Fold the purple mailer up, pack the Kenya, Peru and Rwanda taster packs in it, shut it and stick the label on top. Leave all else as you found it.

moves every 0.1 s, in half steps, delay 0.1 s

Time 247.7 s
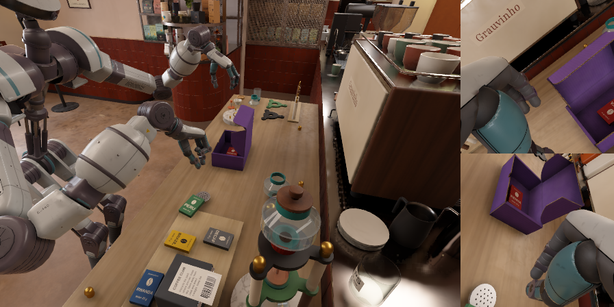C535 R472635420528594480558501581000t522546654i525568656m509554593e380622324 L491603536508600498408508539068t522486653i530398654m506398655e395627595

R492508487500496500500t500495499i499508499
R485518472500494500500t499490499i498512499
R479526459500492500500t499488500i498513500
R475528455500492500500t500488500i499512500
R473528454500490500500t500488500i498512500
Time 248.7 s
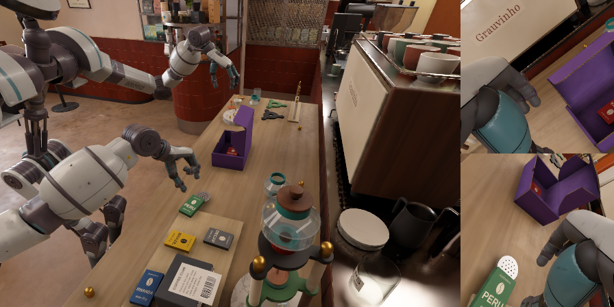C535 R463646403530594484548500588039t521517653i521599655m509555593e359619310 L491603536508600498408509539068t522486653i530398654m506398655e395627595

Rt500489500i500512500
Rt500489500i500511500
Rt500489500i500511500
Rt500488500i500511500
Rt500491500i500508500
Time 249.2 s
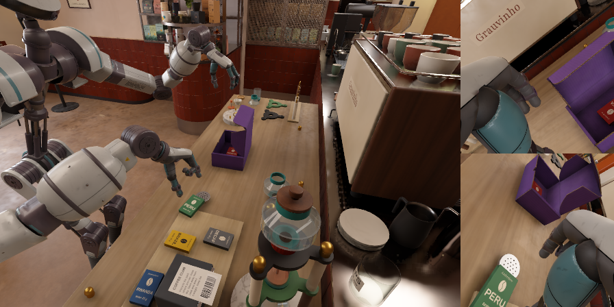C535 R463646403530594484548500588066t521500653i521617655m509555593e359619310 L491603536508600498408508539068t522486653i530398654m506398655e395627595

hold
hold
hold
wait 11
R499518496502500498500
R497536492504502497500
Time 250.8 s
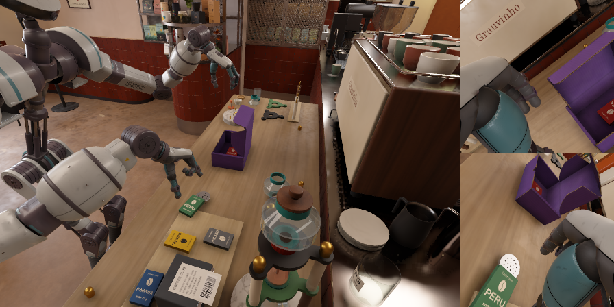C535 R463647403530594484548499588073t521494653i521622655m509555593e358619310 L491603536508600498408508539068t522486653i530398654m506398655e395627595

R496556487506504497500
R496562487507504495500
R495564489507502495500
R495556491506500497500
R497546496
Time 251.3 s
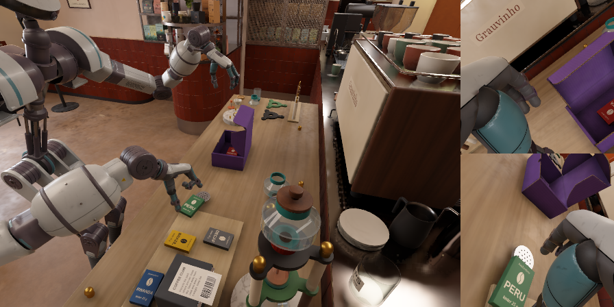C535 R462661401533594489550493587073t521494653i521622655m509555593e349623308 L491603536508600498408508539068t522486653i530398654m506398655e395627595

R498540498
R500536500
R500532500
R500520500
R500508500
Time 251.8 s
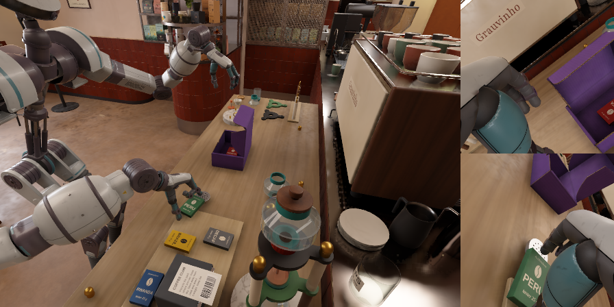C535 R462670400533594490549492587073t521494653i521622655m509555593e347625309 L491603536508600498408508539068t522486653i530398654m506398655e395627595

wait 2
Rt500503500i500498500
Rt500505500i500496500
hold
Rt500504500i500497500
Rt500504500i500497500
Rt500504500i500497500
Rt500504500i500497500
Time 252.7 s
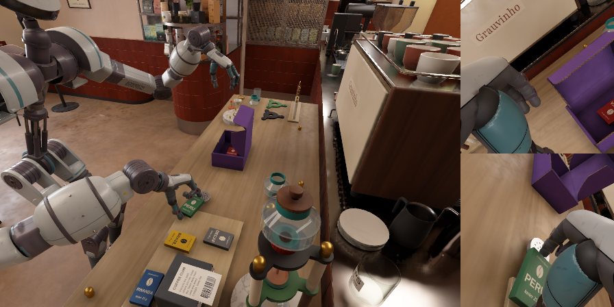C535 R462670400533594490549492587062t522502653i521615655m509555593e347625309 L491603536508600498408508539068t522486653i530398654m506398655e395627595

Rt500504500i500497500
Rt500504500
Rt500504500i500497500
Rt500504500
Rt500501500i500499500
Rt500505500i500496500m500500498
Rt500509500i501491500m500499496
Rt500510500i501491501
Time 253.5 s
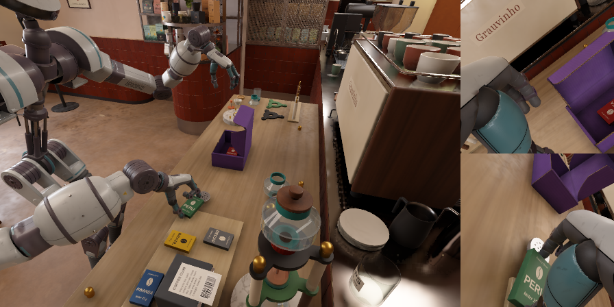C535 R462670400533594490549492587055t522507653i521611655m509554591e347625309 L491603536508600498408508539068t522486653i530398654m506398655e395627595

Rt500512500i501489501m500500496
Rm500500496
Ri500489500m500500496
Rm500500496
hold
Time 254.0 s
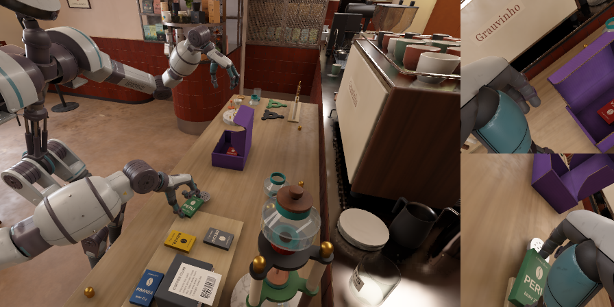C535 R462670400533594490549492587054t521508653i522610655m509554585e347625309 L491603536508600498408508539068t522486653i530398654m506398655e395627595

Rm500500496
hold
Rm500500496
hold
R500492500m500501498
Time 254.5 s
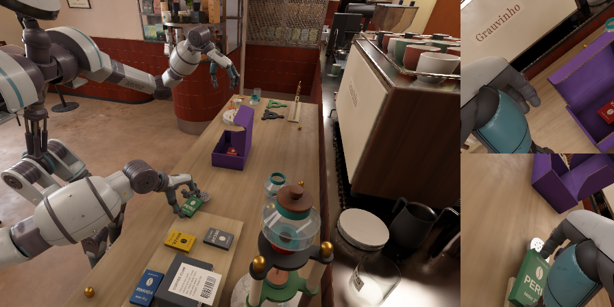C535 R462670400533594490549492587054t521508653i521610655m509554580e347625309 L491603536508600498408508539068t522486653i530398654m506398655e395627595

R500478500
R500460500
R500448500
R500436500
R500428500500502500500
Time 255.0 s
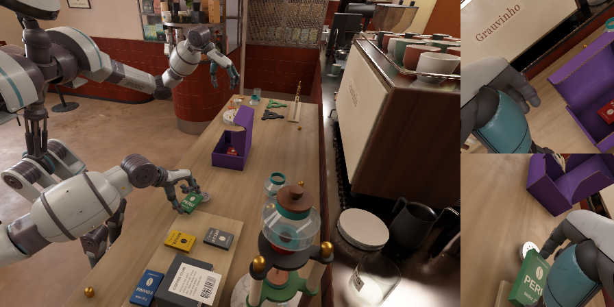C535 R462661400533594490549492587054t521508653i521610655m509555579e349622308 L491603536508600498408508539068t522486653i530398654m506398655e395627595

R500430500
R500442500
R500460500
hold
R500496500
